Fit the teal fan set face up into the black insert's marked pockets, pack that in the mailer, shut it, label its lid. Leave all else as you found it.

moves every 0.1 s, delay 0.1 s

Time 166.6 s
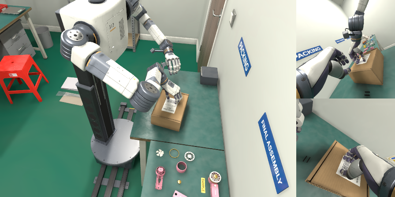C546 R537716451503600499595496468036t513521624i521572625m504573625r487573622l472575609e497641381 L537698489514569429487573567016t515469624i521438625m504437625r488437622l473435610e481648594

hold
Rt503500500
hold
R500504499t504493500i500507500m500506500r500506500l500506500 Lt500507500i500492500m500493500r500492500l500492500
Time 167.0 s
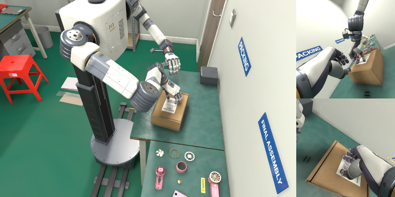C546 R537716451503600499595497468036t513521624i521572625m504573625r487573622l472575609e497641382 L536698489514569429487573567016t515469624i521438625m504437625r488437622l473435610e481648594

R500498500t505490501i500510500m500509500r500508500l500507500 Lt500518500i500482500m500482500r500485500l499483500
R499490499t505489501i500511500m500509500l500507500 Ll500484499
R498479492t501494500i500505500m500504500 Lt500511500r500489500l500490499
R494471481t498500500i499500500m501500500e496480477 Lm500497500
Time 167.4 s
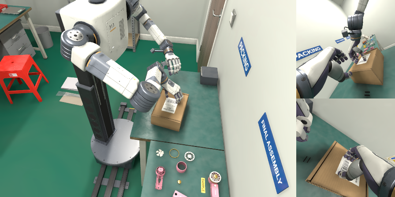C546 R537713450503600499595497468055t518512625i521582625m504581625r487580622l472582609e498640381 L537698489514569429487573567048t515485624i521422625m504421625r488424622l472420609e481648594

R488473467i500498500m500499500e489477466
R484479455t498502500m500499500e479479457 Ll500499500
R483483450e473478454
R483483450e468476454
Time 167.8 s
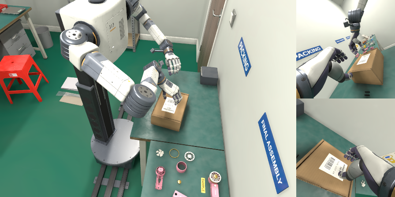C546 R532703435504600499595496468053t515513625i521581625m504581625r487581622l472583609e493632368 L537698489514569429487573567052t515487624i521420625m504420625r488420622l472417609e481648594

R483482451e463476456
R482482450e458475458
R482482450e454475462
R483483452e451478467
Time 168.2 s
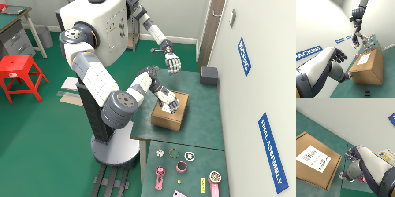C546 R525695414504600499595496468053t515513625i521581625m504581625r487581622l472583609e478622349 L537698489514568429487573567052t515487624i521420625m504420625r488420622l472417609e481648593

R486486461e457482475
R490490472e467487483
R495495486e482493491
R499498495e494496497
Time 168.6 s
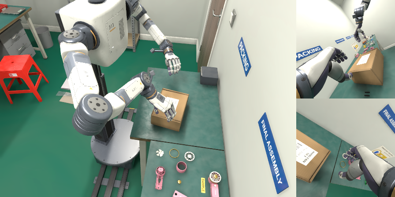C546 R520690399503600499595496468053t515513625i521581625m504581625r487581622l472583609e460614338 L536698488514569429487573567052t515487624i521420625m504420625r488420622l472417609e481648593

hold
hold
hold
hold
hold
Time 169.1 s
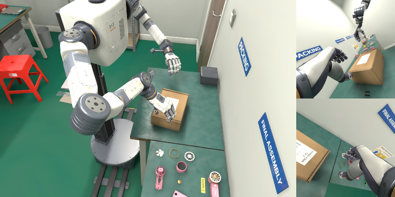C546 R520689399503600499595497468053t515513625i521581625m504581625r487581622l472583609e459613337 L537698489514569429487573567052t515487624i521420625m504420625r488420622l472417609e481648593

R500500499 L499499499
hold
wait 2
L500501500499499500500
hold
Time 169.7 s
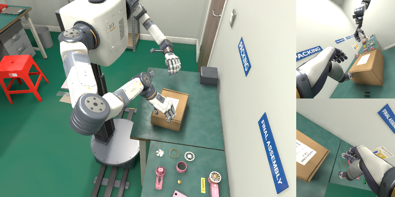C546 R520689399503600499595497468053t515513625i521581625m504581625r487581622l472583609e458613337 L536698488514569429487573567052t515487624i521420625m504420625r488419622l472417609e481647593

L500500500500500500500
hold
hold
hold
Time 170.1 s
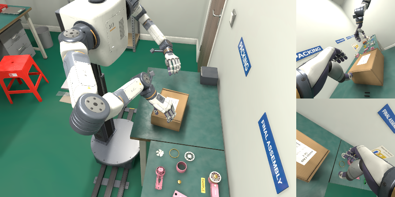C546 R520689399503600499595496468053t515513625i521581625m504581625r487581622l472583609e458613337 L536698488515568428487573567052t515487624i521420625m504420625r488419622l472417609e481648593

hold
hold
hold
hold
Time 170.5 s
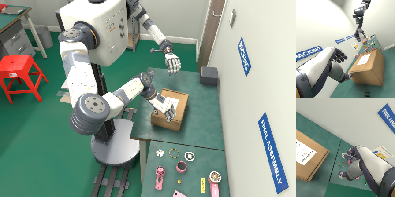C546 R520689399503600499595496468053t515513625i521581625m504581625r487581622l472583609e458613337 L536698488515568428487573567052t515487624i521420625m504420625r488419622l472417609e481648593

hold
hold
hold
hold
